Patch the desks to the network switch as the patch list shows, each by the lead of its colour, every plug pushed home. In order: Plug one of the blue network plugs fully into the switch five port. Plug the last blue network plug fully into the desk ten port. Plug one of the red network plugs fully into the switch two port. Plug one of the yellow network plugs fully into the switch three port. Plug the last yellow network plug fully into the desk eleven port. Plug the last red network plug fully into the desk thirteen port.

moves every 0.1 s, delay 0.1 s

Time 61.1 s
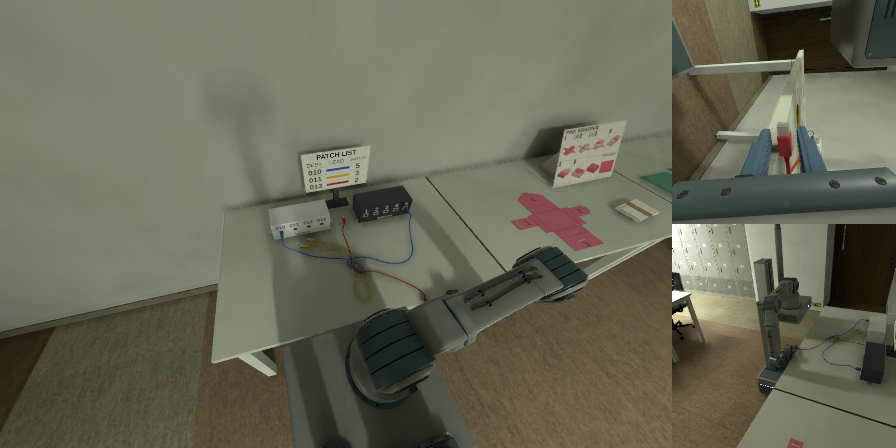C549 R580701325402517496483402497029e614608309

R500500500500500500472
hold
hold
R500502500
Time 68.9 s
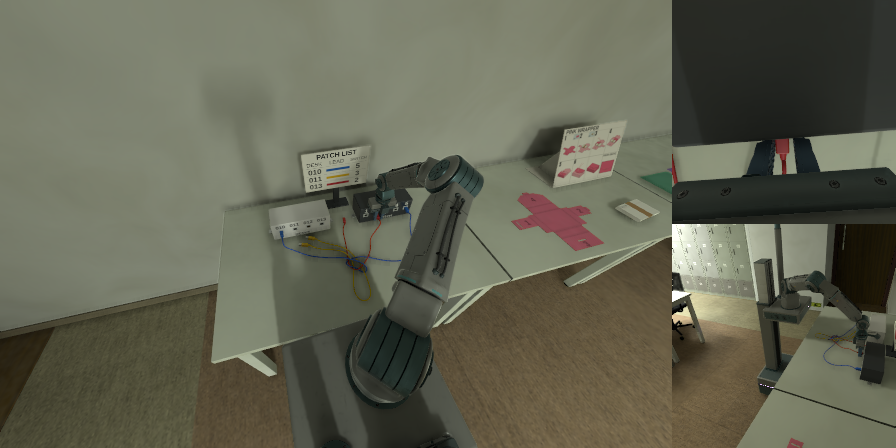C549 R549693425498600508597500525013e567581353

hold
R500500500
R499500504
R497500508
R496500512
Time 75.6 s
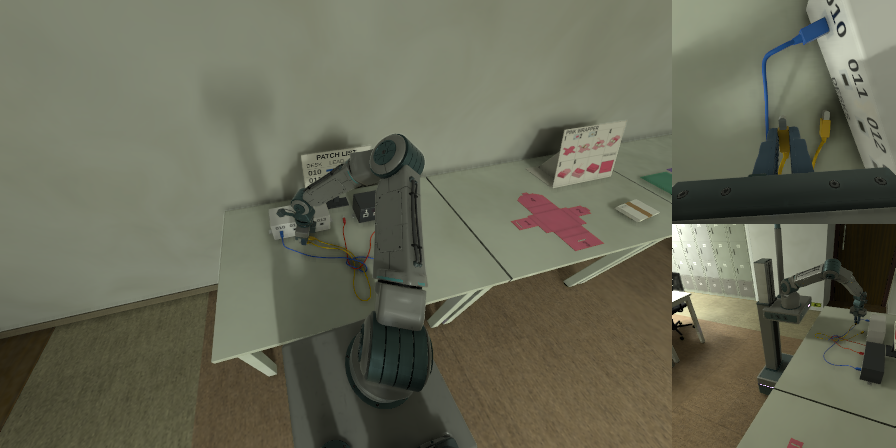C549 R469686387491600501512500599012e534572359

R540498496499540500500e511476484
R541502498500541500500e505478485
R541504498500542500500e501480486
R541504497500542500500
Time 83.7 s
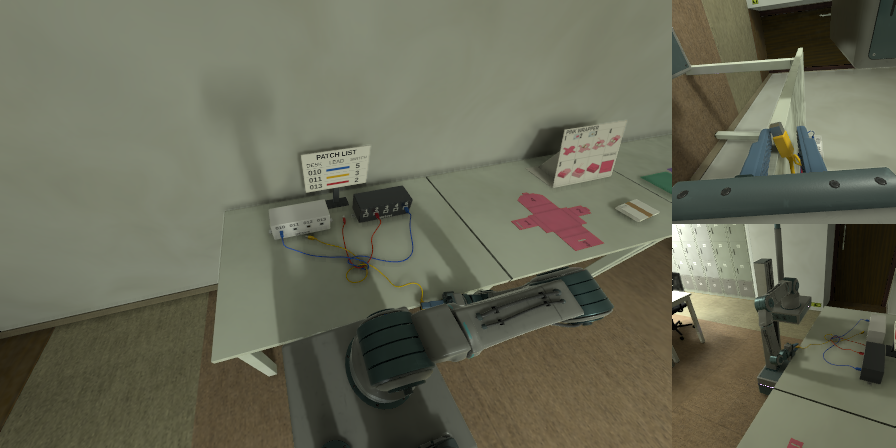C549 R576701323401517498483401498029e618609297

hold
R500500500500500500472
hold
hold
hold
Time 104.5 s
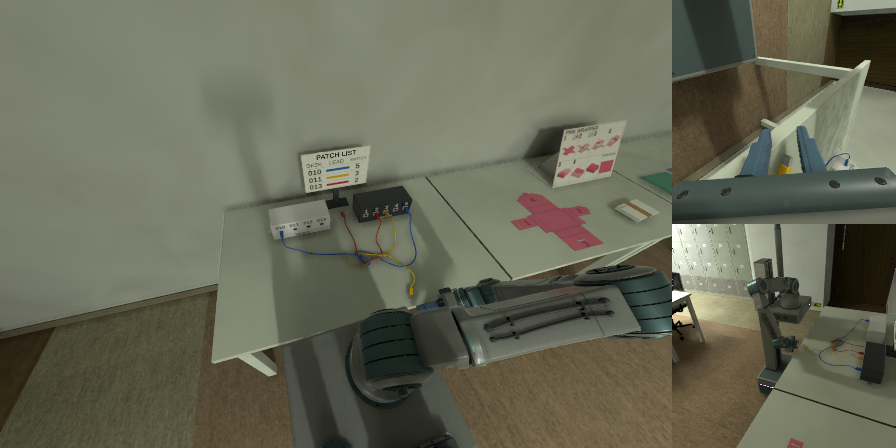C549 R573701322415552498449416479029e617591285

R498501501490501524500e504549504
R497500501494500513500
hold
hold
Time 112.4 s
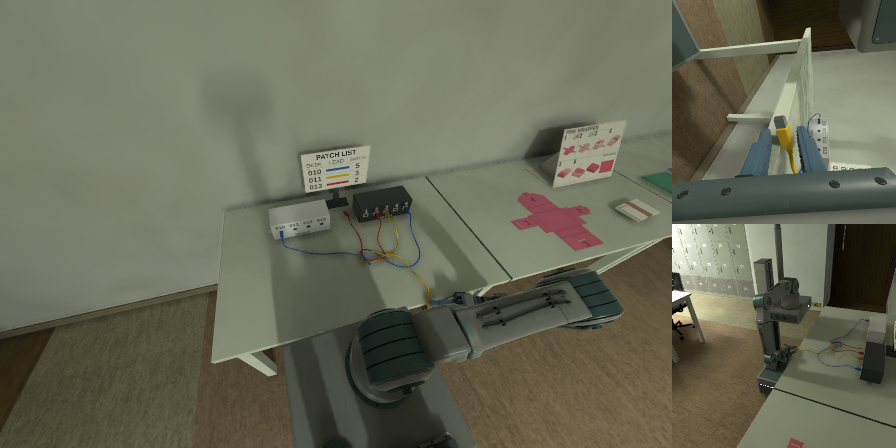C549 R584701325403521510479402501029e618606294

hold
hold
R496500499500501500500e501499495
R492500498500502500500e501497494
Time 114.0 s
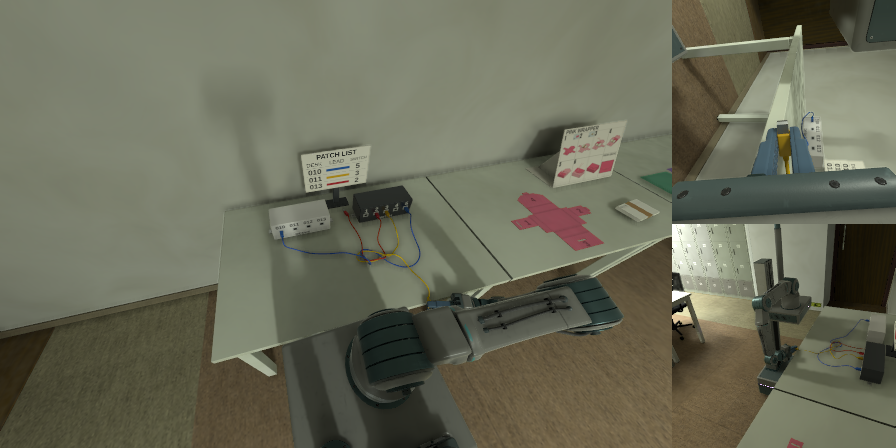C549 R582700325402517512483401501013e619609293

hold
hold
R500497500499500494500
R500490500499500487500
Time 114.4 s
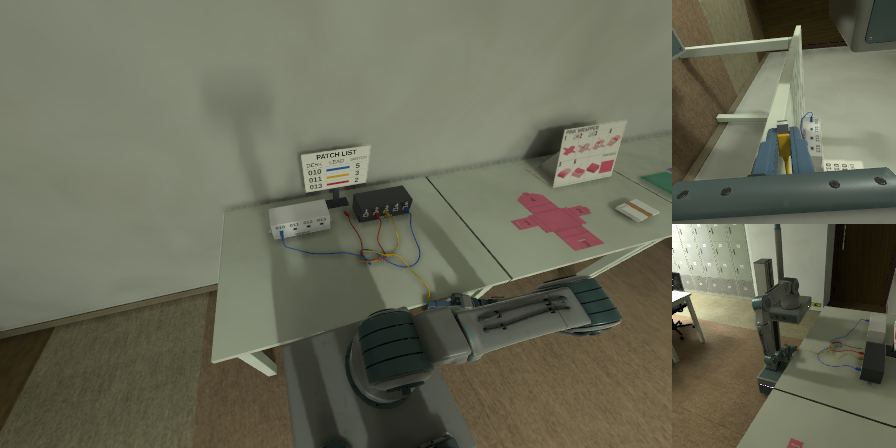C549 R582700325402516512484401500013e619609293

R500480500499500478500
R497473500499498471500
R487475504500489470500e470419518
R475481509501479472500e463434533
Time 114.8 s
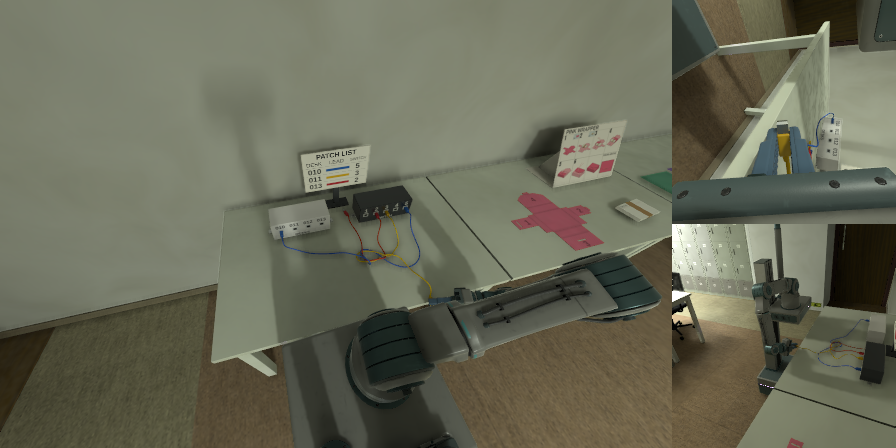C549 R581693325411544511456410501013e614585294

R466489513503471476500e459450543
R461492515505468479500e455460547
R459494515506467481500e452466545
R459494516508466482500
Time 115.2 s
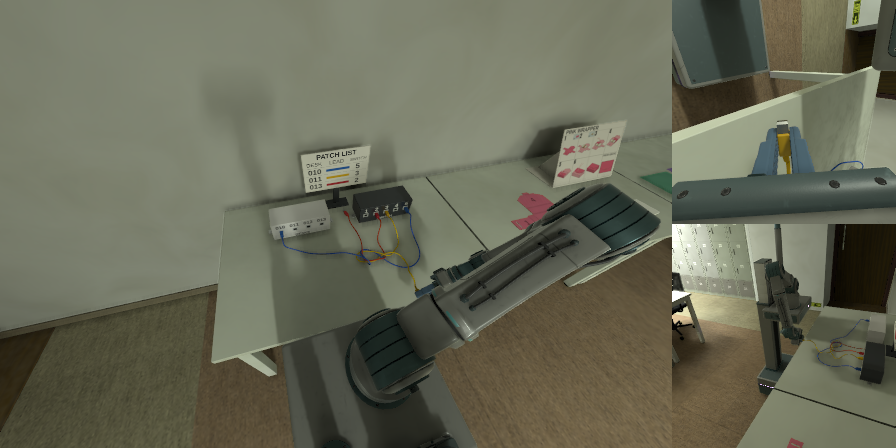C549 R569688330433573484431432476013e598563310

R460494516511466484500
R460494516512467485500
R460494515514467487500
R459494516515467489500
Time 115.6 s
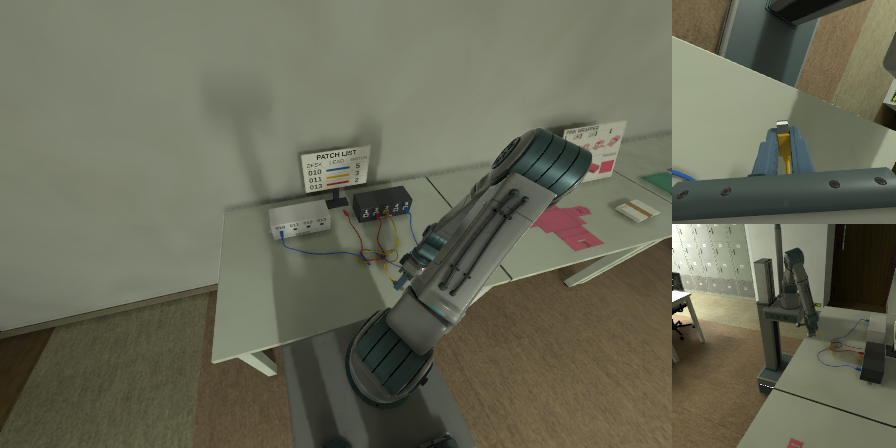C549 R552685337465589471439455435013e575550325

R459494517516466491500e444481512
R458495517515466494500
R457496517514466497500
R457496518513465498500
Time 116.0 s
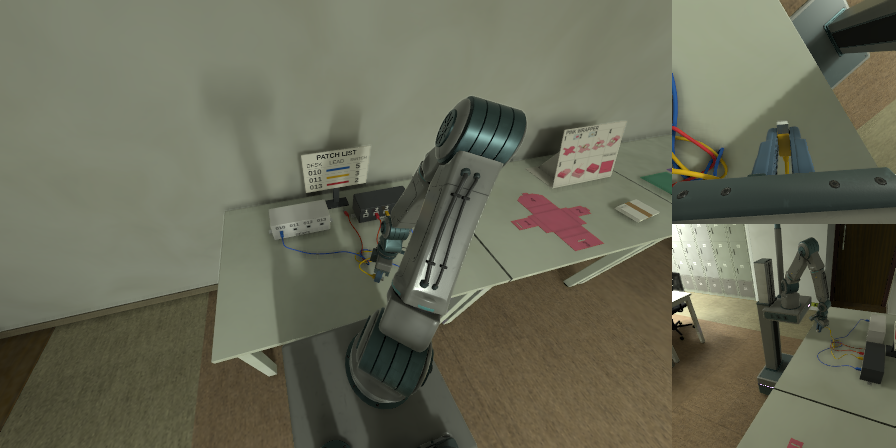C549 R535683344490598481476479405013e551542331

R456496518511465499500
R456497518509465501500
R455498518507464502500
R455498518505464501500
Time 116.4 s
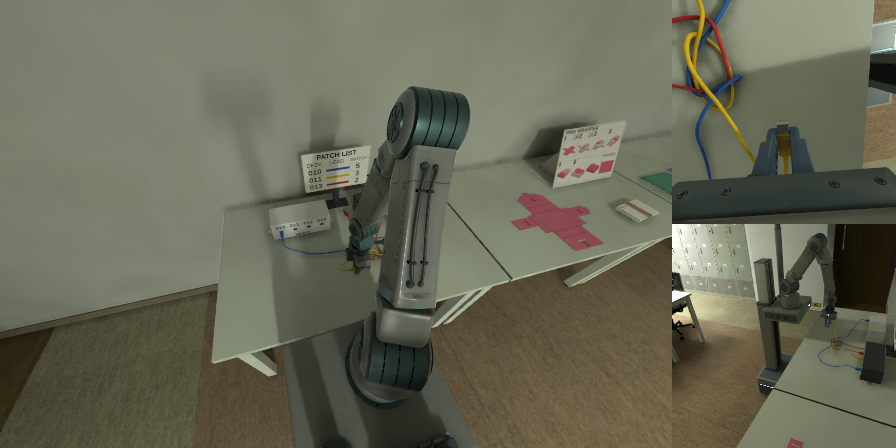C549 R517682352498600495526495403013e532539333

R455499518503464501500e485508509
R455499518501464500500e491511512
R456499518501465500500e493513514
R455499518501465500500
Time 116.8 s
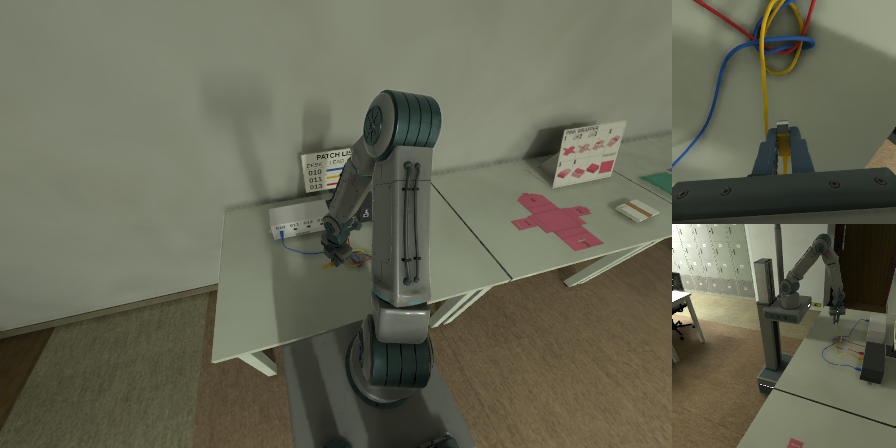C549 R498681360499600498571500430013e524541337

R454500518501464500500
R455500519501464500500
R456502522501466501500
R458505527501468501500
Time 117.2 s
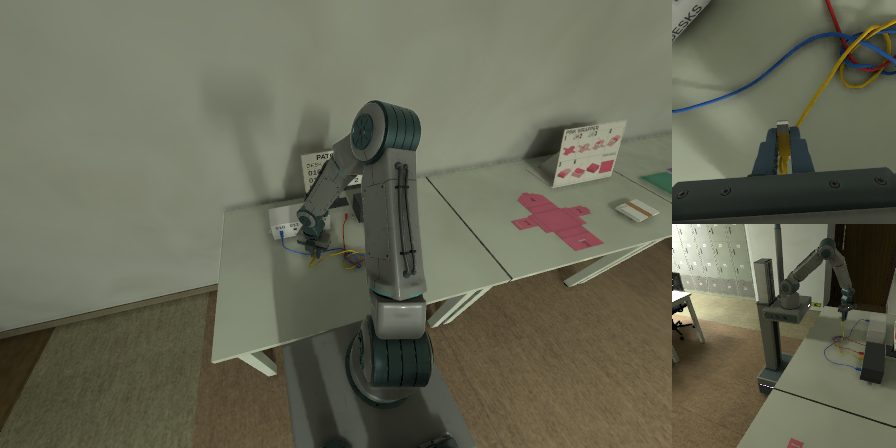C549 R479681368500600499597500475013e520548343

R464510537501472500500e494536527
R470514545501477500500
R478517549501484501500
R484517548500491501500
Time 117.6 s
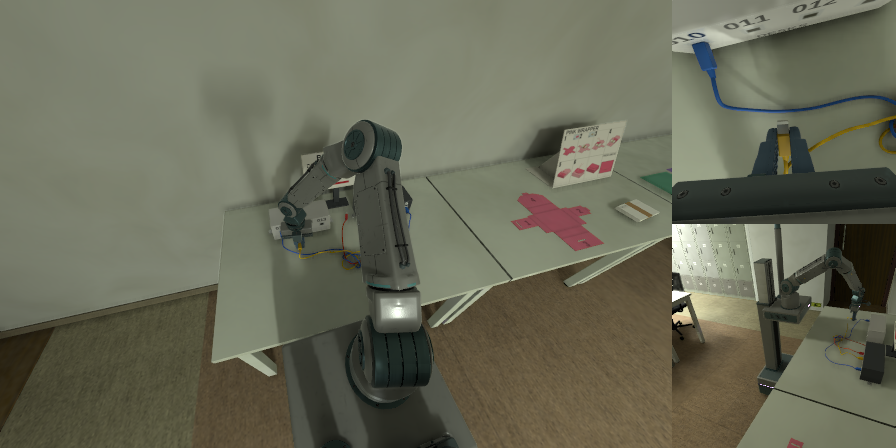C549 R463685382500600499599500516013e517563354

R489513539500496500500
R493509527
R497504513
hold
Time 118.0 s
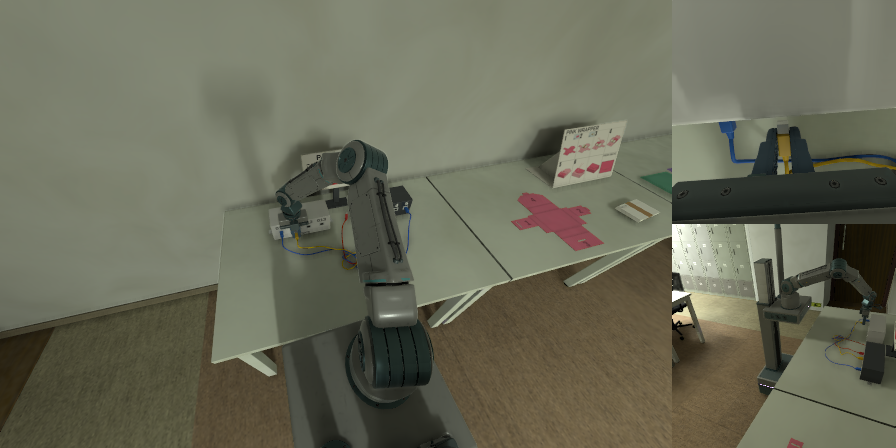C549 R458691398500600499597500525013e514576361

hold
R500499500
hold
hold
hold
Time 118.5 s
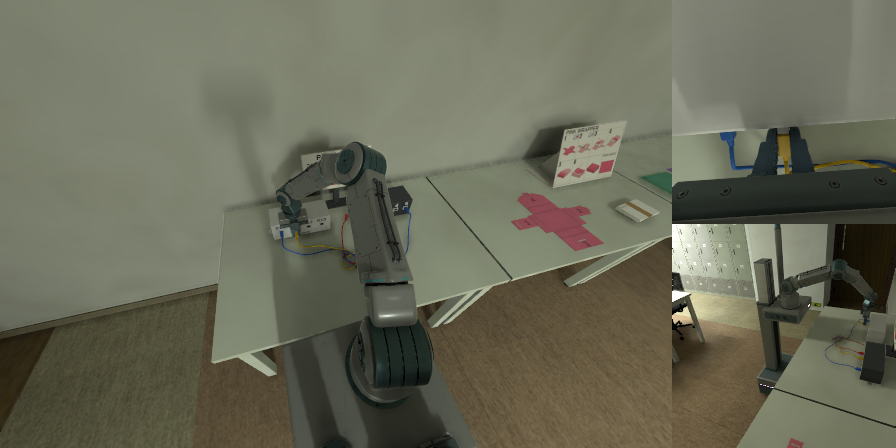C549 R458691400500600499597500525013e514577361

R501499500
hold
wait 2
R499503500499499500500
R498505501498499500500
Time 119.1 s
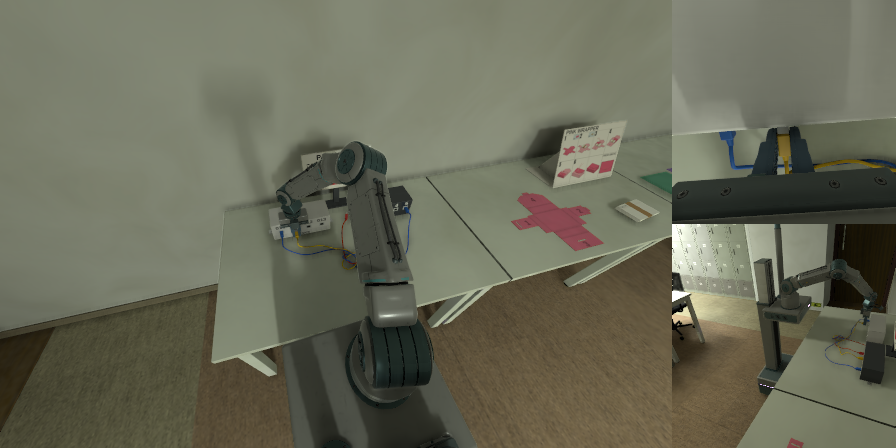C549 R458691400500600499597500525013e514576361

R497504503498499500500
R498502505
R498500506
R498500506
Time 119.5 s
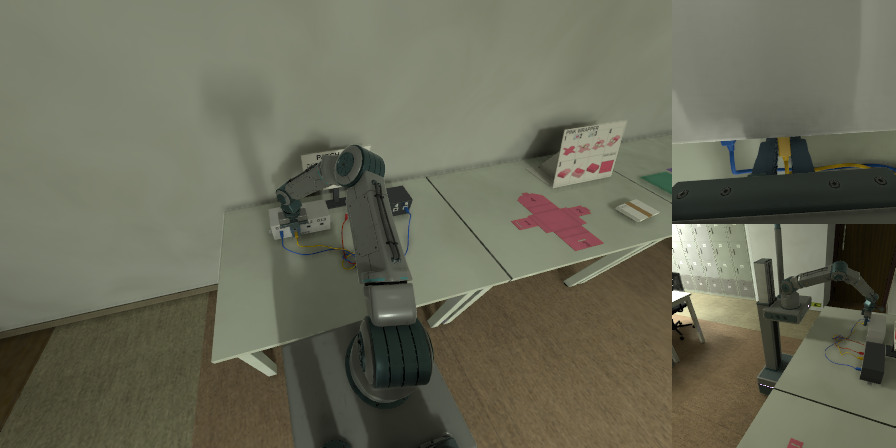C549 R457692401500600497596500526013e514579362

R498500507e500507503
R498500507e500508503
R499500506
hold
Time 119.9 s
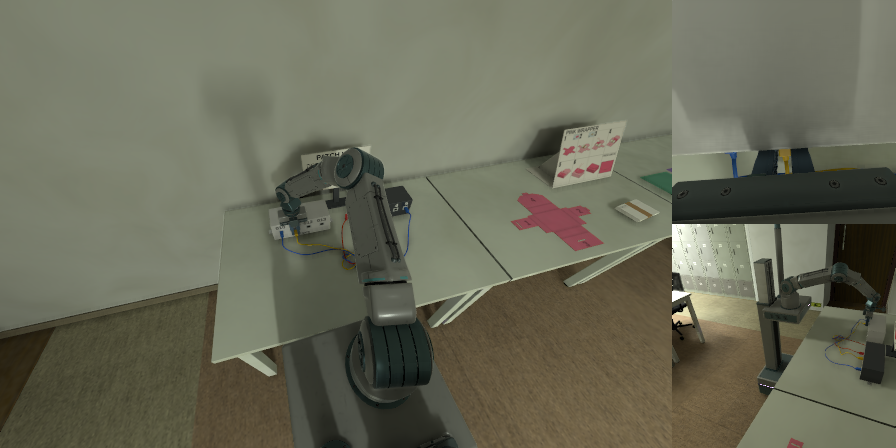C549 R456692403500600497596500526013e514582363

hold
R499500502500500500510
R499500502500500500507
R500501500501500500500
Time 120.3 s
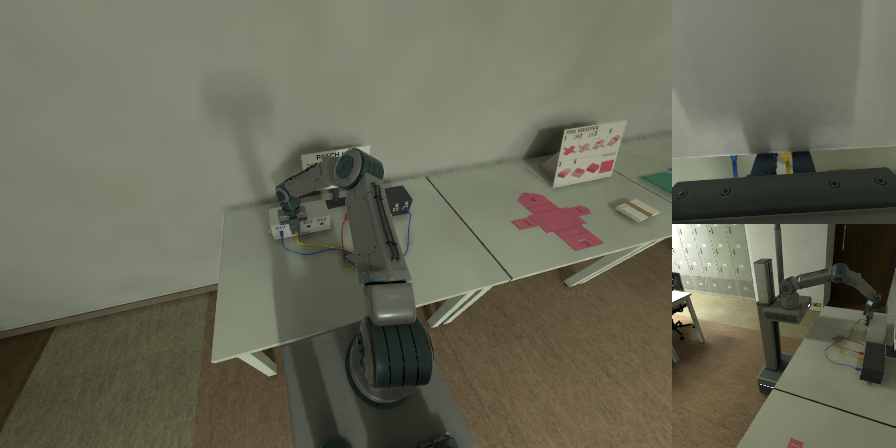C549 R456692404501600497596500526023e513582363

R500502499504500501500
R501504496506501501500
R502503494508501502500
R501503494508500502500
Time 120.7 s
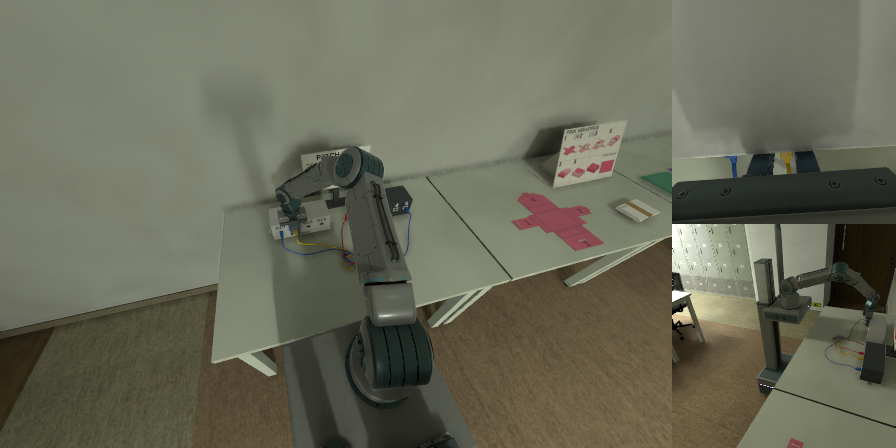C549 R456693403500600501597500526020e513580362

R501502497
hold
R501500500
hold
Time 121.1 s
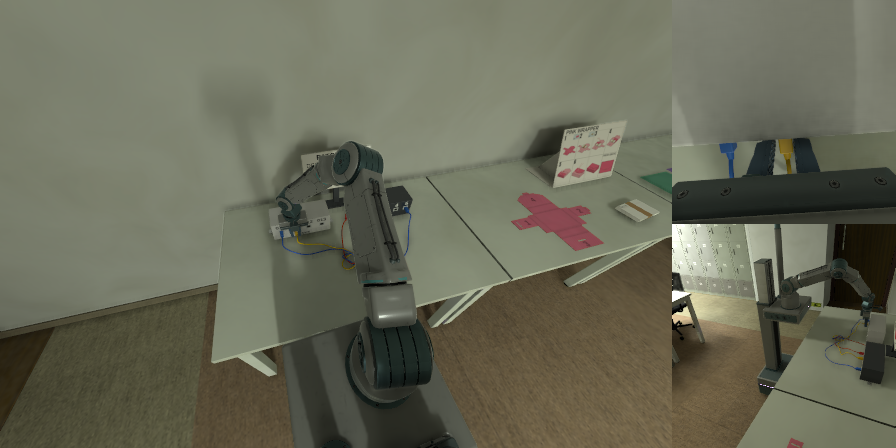C549 R457694402498600508597500526020e512576360

R500500499500500500481
hold
R500500500
hold
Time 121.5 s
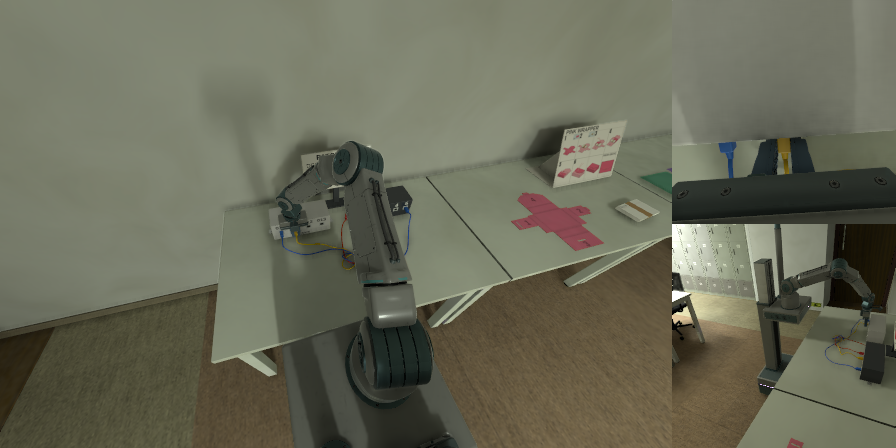C549 R457694402498600508597500526013e512576360

R500500501
R499501504
R498501509
R497501513
R497501513
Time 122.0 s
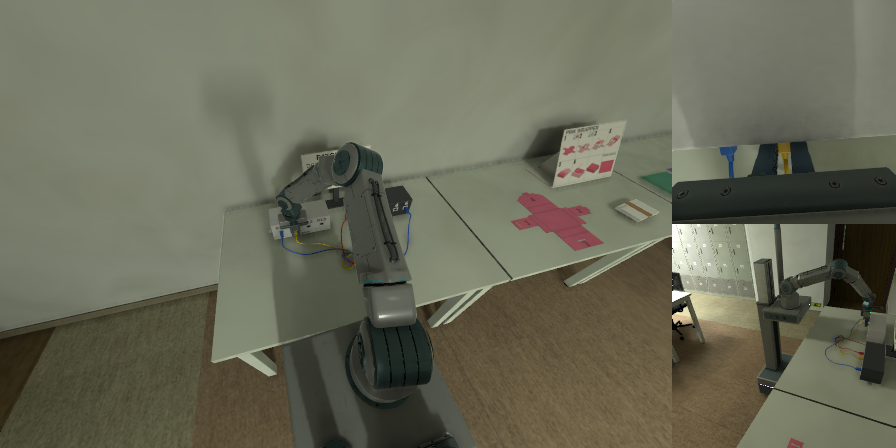C549 R456694404498600508597500526013e512577361

R498501507
R499501503
R500501502501501501500
hold
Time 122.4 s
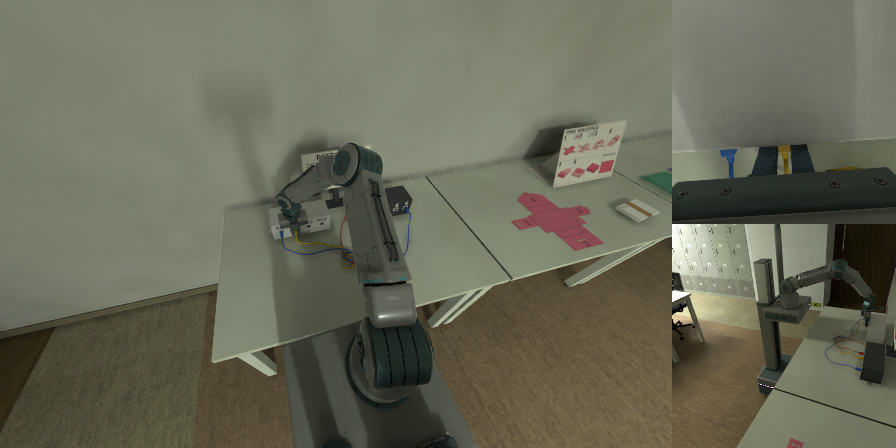C549 R456694403498600508597500526013e512577361

R500501502
hold
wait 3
R500501502500500500524
hold
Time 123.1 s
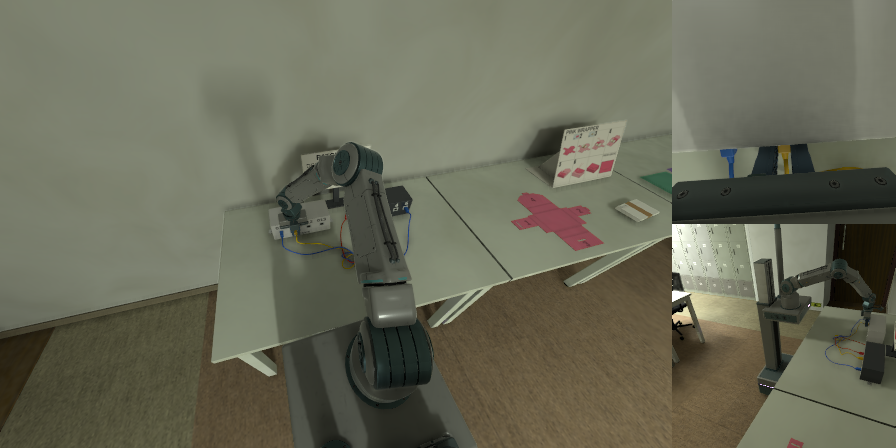C549 R456694403498600508597500526013e512577361

hold
hold
R500498500
R500490498
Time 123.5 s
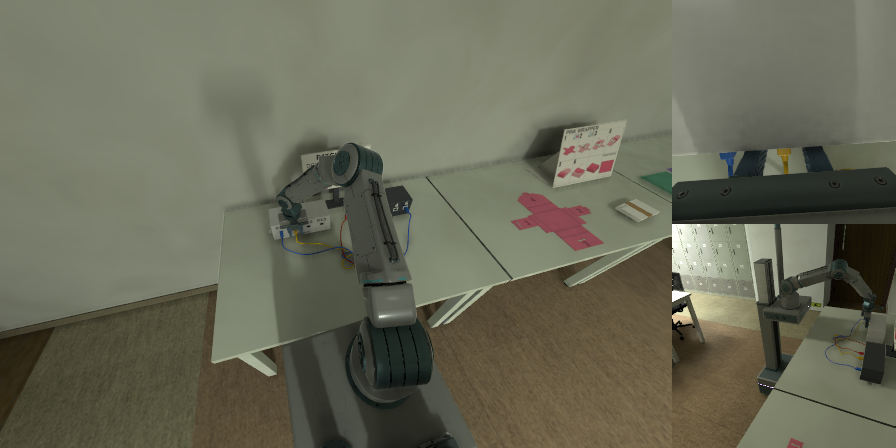C549 R456694404498600508597500526037e512577361

R502477496
R506458495501501500500e514471488
R514447497502503499500e520463483
R532458509503508498500
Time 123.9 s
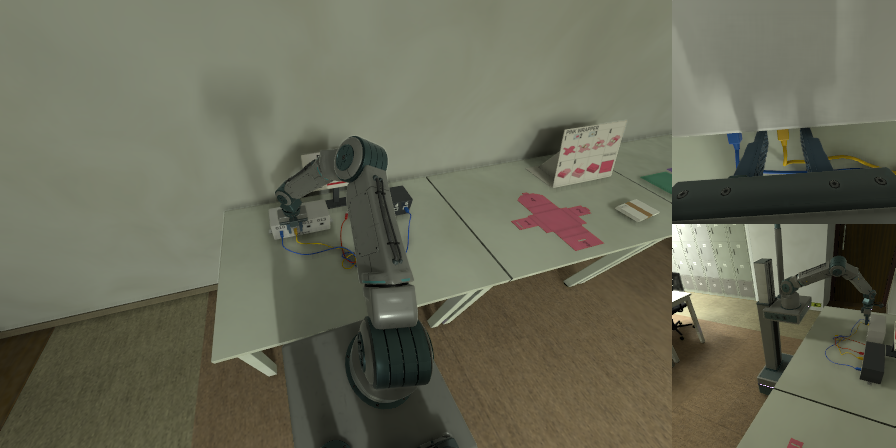C549 R457684402498600509597500525037e515570358

R550478523504513498500
R560494533504516497500
R562499535505516497500
R561500535505516496500e519502501
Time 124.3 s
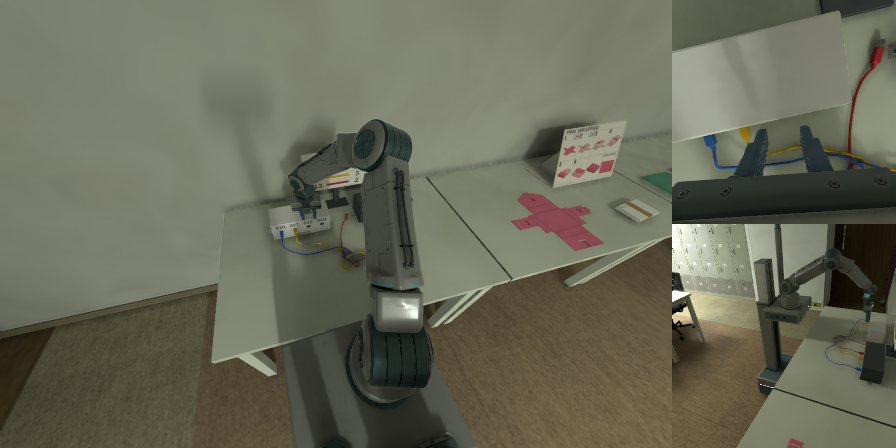C549 R475673410503599514600496509037e523560353

R561501535505516496500e518505503
R560506536504515495500e515511507
R555514535504514496500
R540532532503510497500
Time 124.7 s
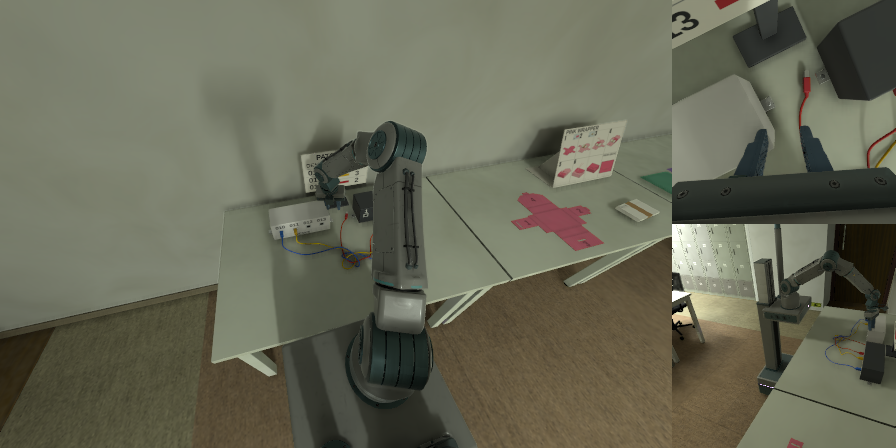C549 R501674425512597519599491486037e531563354

R524547528502506498500
R509545520
R502531511
R499514504501500500500
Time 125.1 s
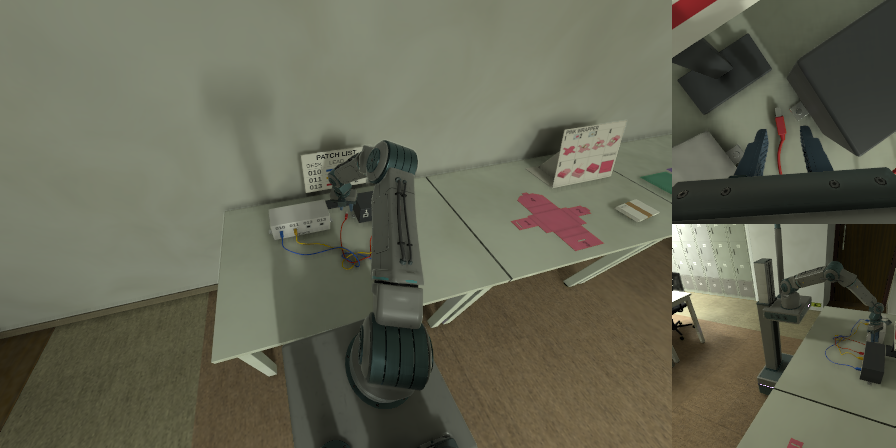C549 R513690436517596520596488475037e532577361

R499505501
hold
hold
R500507501500497500490
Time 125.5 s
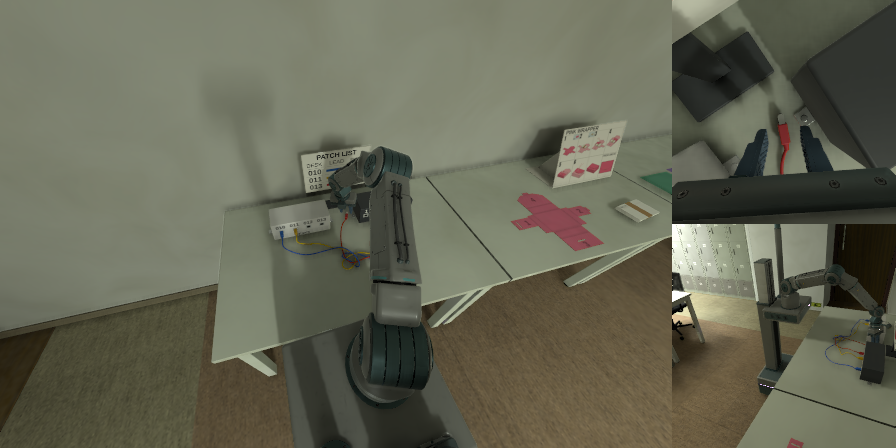C549 R513693437517596521596488475037e531581363

R501514502500495500500
R502518502500493500500e504513504
R502516501500493500500e506513504
R501510501
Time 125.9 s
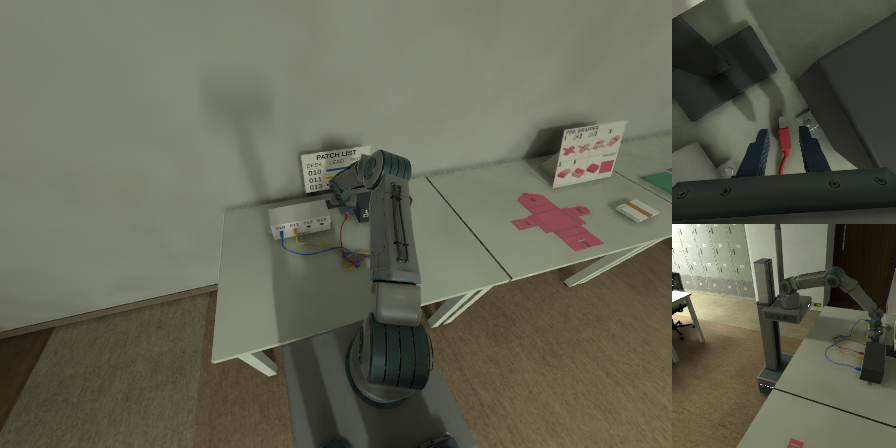C549 R513698438516596521597488481027e531584364

hold
hold
hold
hold
hold
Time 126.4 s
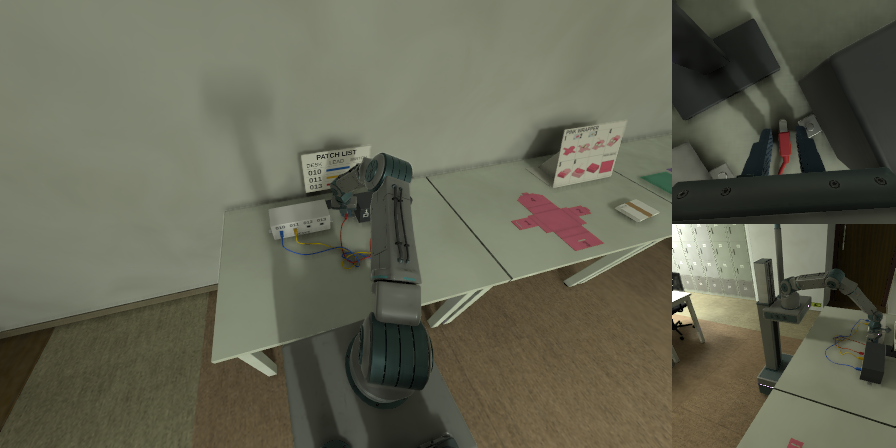C549 R514700438515596522598488484027e532586365

R500500500500500500474
hold
hold
hold
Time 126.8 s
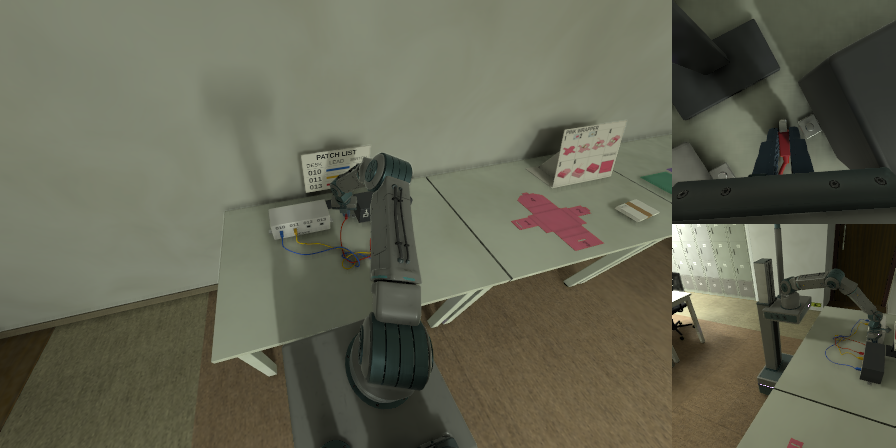C549 R514700438515596522598488484012e532586365

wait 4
R500501499
hold
hold
R501492496
R503482491
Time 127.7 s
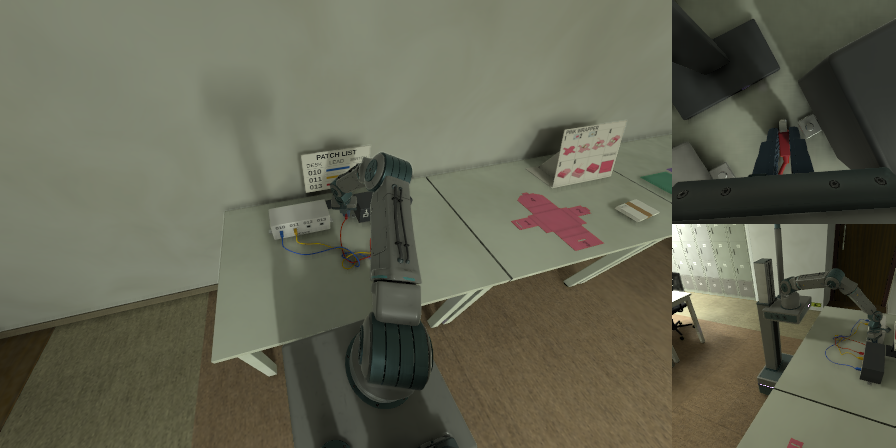C549 R514700438515596522598488484012e532586365

R507468482500503500500
R511463473500508501500
R517471465500517503500
R523484460501526504500e507465481
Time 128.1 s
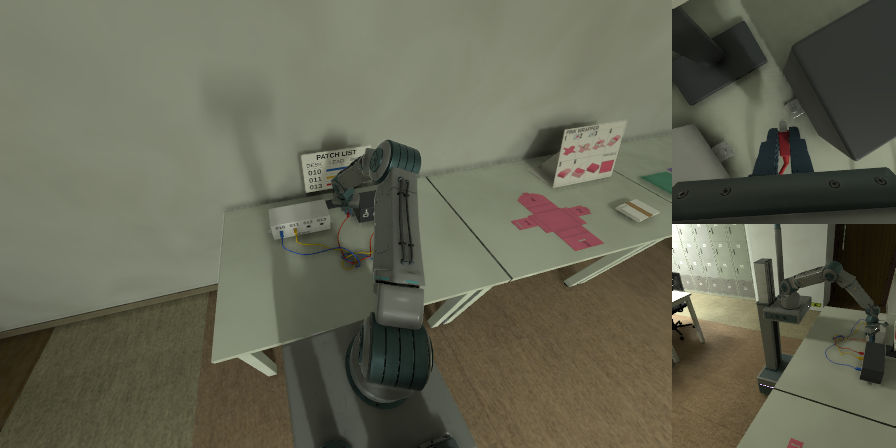C549 R516689431516596522597489479012e534573359

R527492458501530504500
R528493458501531504500
R530495460502532504500
R532497462502533503500
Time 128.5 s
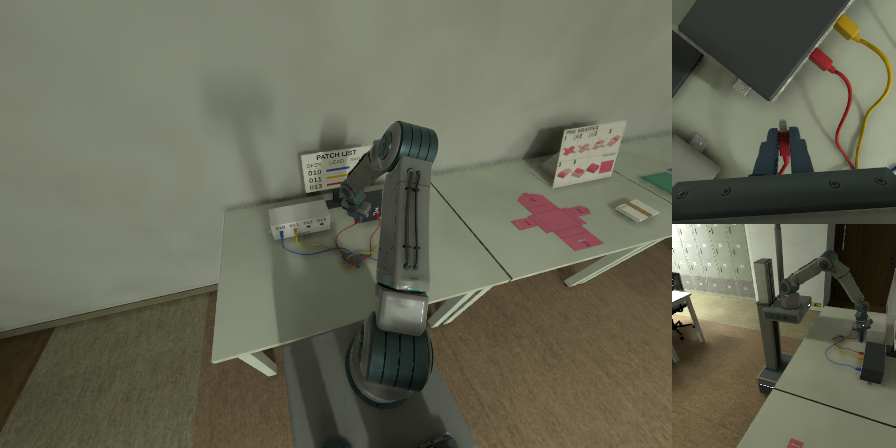C549 R527684414518597517582495442012e535559351

R534500464501533502500
R536502466501533501500
R539505469500533500500e506495494
R540506471500532500500e511499497
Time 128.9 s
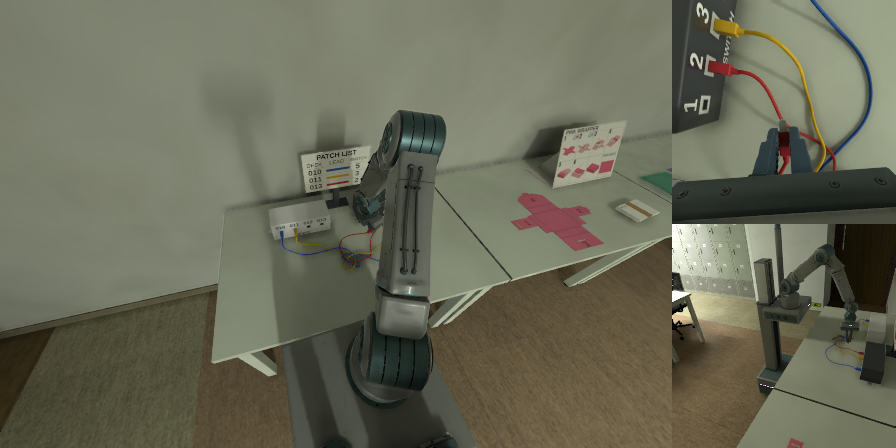C549 R541684399521597511545500411012e535552346

R541507471499532500500e513501498
R541507472499533500500e514502499
R539507471499533500500e516503499
R537508470500532500500e517502499
